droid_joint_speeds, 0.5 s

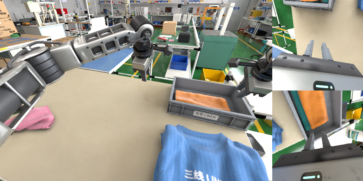R joints 100 35 -99 74 -99 67 -49, 639 -213 168, 48 1 -88, 88 0 48, 24. L joints 91 30 -76 80 -108 89 -47, 592 157 195, 38 0 -93, -92 8 -38, 28. Torso joints 357. Base. Head 20 34. Camera 123 30 448, 77 28 -57, 34 -94 0

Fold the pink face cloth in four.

[0.00, 0.00, 0.00, 0.00, 0.00, 0.00, 0.00, 0.78, -0.07, 0.58, 0.06, 0.22, 0.20, 0.05, -0.52, 0.72, 0.000, 0.000, 0.000, 0.000, 0.00, 0.00]
